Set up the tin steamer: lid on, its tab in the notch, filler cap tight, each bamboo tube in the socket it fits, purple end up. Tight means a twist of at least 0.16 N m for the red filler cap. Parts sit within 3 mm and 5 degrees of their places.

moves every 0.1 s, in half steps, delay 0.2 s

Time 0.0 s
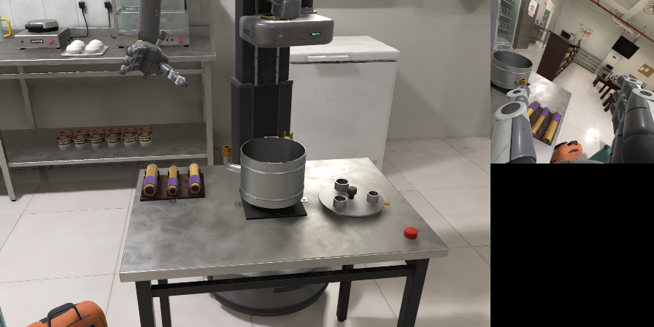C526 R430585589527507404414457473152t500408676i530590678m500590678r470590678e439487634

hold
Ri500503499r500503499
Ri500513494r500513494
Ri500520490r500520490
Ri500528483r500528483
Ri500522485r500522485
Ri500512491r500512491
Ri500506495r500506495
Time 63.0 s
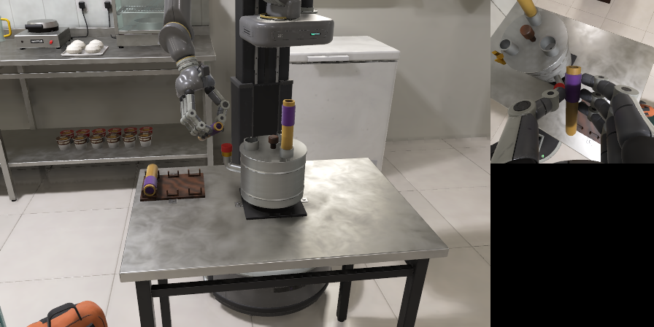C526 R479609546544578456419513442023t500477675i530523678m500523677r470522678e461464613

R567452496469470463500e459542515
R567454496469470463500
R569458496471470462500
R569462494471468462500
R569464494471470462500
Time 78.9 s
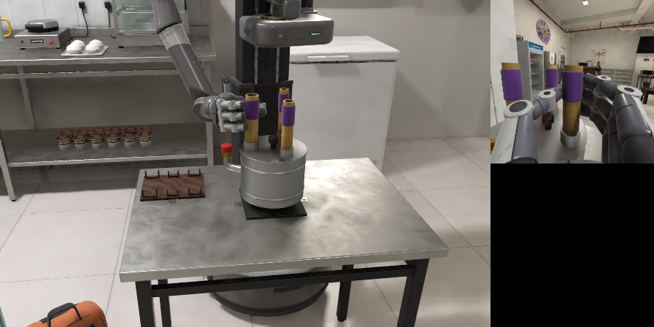C526 R503598532547479414413501451035t500470675i530528678m500529678r470526678e434525620

R486500525t500491500i500509500m500508500r500510500
R477500539502500499500
R472498551504500501500
R467486563510500506500r500503500
R464472568517498510500t500499501e507396519
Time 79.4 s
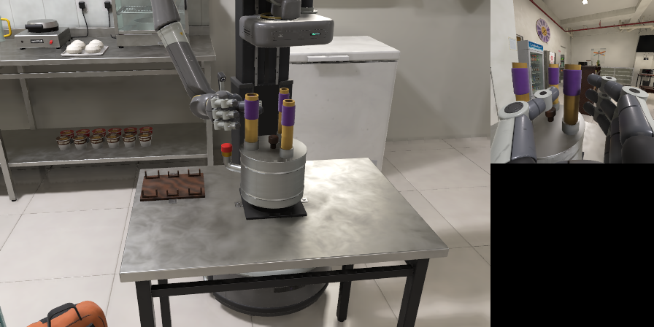C526 R498598540547481414412502452051t500462675i530537678m500536678r470536678e432522627

R469460556520498513500m500501500r500501500e525370487
R475456540523500515500e539366483
R480454532525500514500
R482450534524498512500
R485456529522498511500
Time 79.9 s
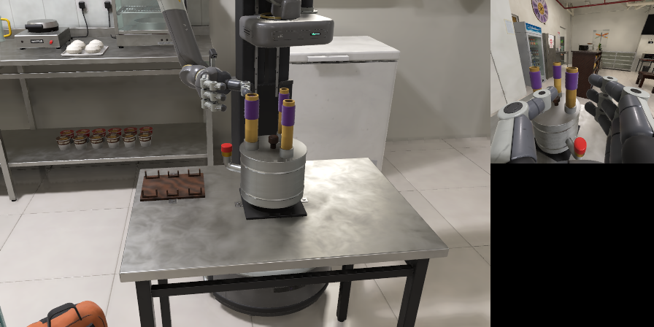C526 R490588555548505412412501452054t500460676i530537678m500537678r470537678e440488628

R487466522517498510500
R490474515512500507500
R494484510507500504500
R497492505503498503500
hold
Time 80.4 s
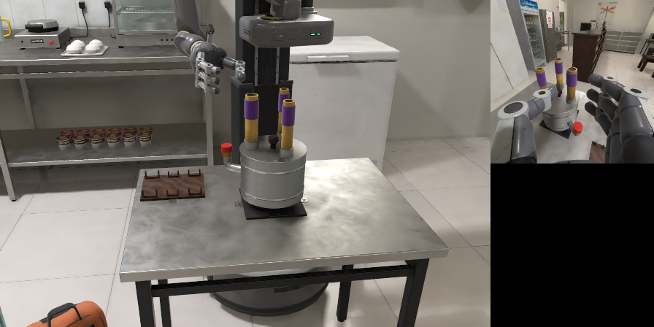C526 R487580561547522414412502452054t500460676i530537678m500538678r470537678e453466628

R500500500500500500500
hold
hold
hold
hold
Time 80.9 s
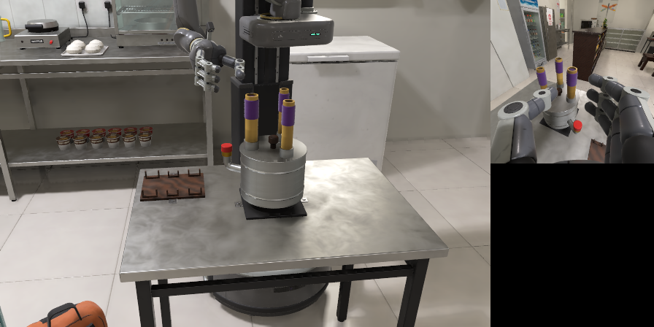C526 R486580561547523415412501452054t500460676i530537678m500538678r470537678e454465628

hold
hold
hold
hold
hold
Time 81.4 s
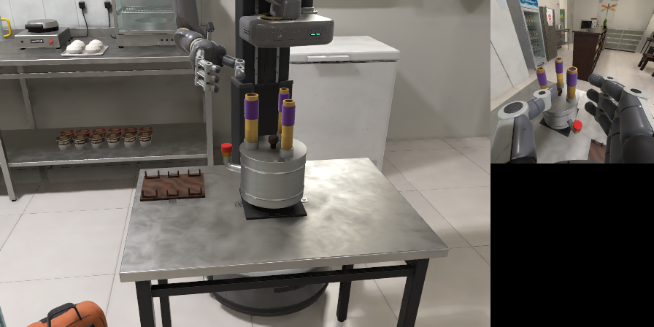C526 R486580561547523415412501452054t500460676i530537678m500538678r470537678e454465628

hold
hold
hold
hold
hold
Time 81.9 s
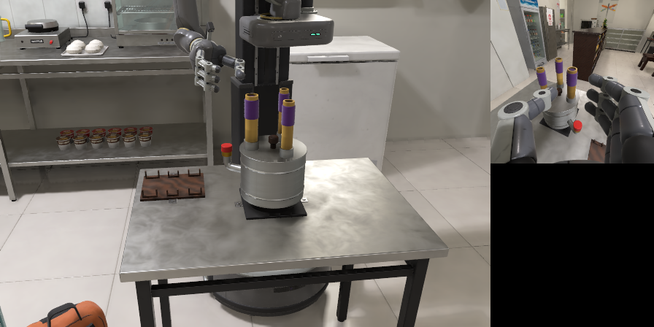C526 R486580561547523415412501452054t500460676i530537678m500538678r470537678e454465628

done
